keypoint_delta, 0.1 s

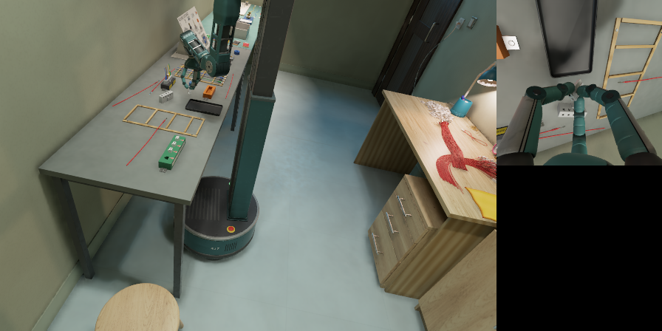R -191 714 1488, -7 95 -30, -59 -28 -76, 10, tips 0 -17 151, 4 2 151, -15 9 151. Base. Camera 1620, 10 62 78, 99 -16 0

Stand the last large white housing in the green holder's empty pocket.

R475487478443494513453497531t500506497i498499499m507495496 B500500500
